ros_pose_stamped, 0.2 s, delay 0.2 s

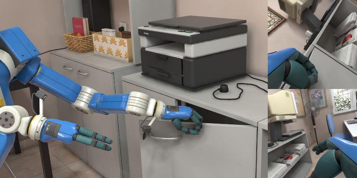R 538 -126 815, 59 59 -55, 78 -60 18, 96, tips 15 -12 123, 21 106 124, 4 106 125. L 746 232 688, 42 31 -86, -87 -14 -47, 0, tips 16 -47 118, 20 -55 122, 5 -59 122. Base. Camera 905 -947 1225, -28 91 -30, 96 27 -7
right_pose: {position: {x: 0.5380, y: -0.1264, z: 0.8147}, orientation: {x: -0.771, y: -0.426, z: -0.454, w: 0.132}}
right_gripper: {position: 0.0960}
right_thumb: {thumb_x: 0.0150, thumb_y: -0.0120, thumb_z: 0.1231}
right_index: {index_x: 0.0212, index_y: 0.1056, index_z: 0.1243}
right_middle: {middle_x: 0.0040, middle_y: 0.1063, middle_z: 0.1253}
left_pose: {position: {x: 0.7464, y: 0.2316, z: 0.6877}, orientation: {x: -0.753, y: 0.601, z: -0.069, w: 0.259}}
left_gripper: {position: 0.0000}
left_thumb: {thumb_x: 0.0164, thumb_y: -0.0467, thumb_z: 0.1182}
left_index: {index_x: 0.0204, index_y: -0.0551, index_z: 0.1217}
left_middle: {middle_x: 0.0047, middle_y: -0.0592, middle_z: 0.1225}
base: {forward: 0.0000, left: 0.0000, turn_left: 0.000}

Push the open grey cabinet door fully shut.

right_pose: {position: {x: 0.5381, y: -0.1261, z: 0.8147}, orientation: {x: -0.772, y: -0.426, z: -0.454, w: 0.131}}
left_pose: {position: {x: 0.7515, y: 0.2945, z: 0.6874}, orientation: {x: -0.685, y: 0.670, z: -0.025, w: 0.284}}
left_gripper: {position: 0.0218}
left_thumb: {thumb_x: 0.0151, thumb_y: -0.0286, thumb_z: 0.1238}
left_index: {index_x: 0.0214, index_y: -0.0645, index_z: 0.1254}
left_middle: {middle_x: 0.0036, middle_y: -0.0660, middle_z: 0.1259}
base: {forward: 0.0002, left: 0.0001, turn_left: 0.000}
